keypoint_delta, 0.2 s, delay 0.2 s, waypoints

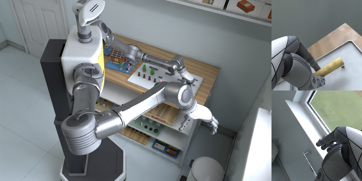R 275 770 603, 0 100 0, 100 0 3, 104, tips 9 -10 133, 25 112 135, 7 113 135, -11 113 131. L 422 1210 1304, 0 100 0, -91 0 43, 5, tips 16 -34 135, 17 -63 135, 7 -49 68, -11 -46 60. Base. Camera 1265, 3 69 72, 100 -4 0

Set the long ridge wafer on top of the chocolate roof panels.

R499499501501500500501500500t500500500 L436477561502500492496500508t501488496i502510496m500500500r500501501 B500500500
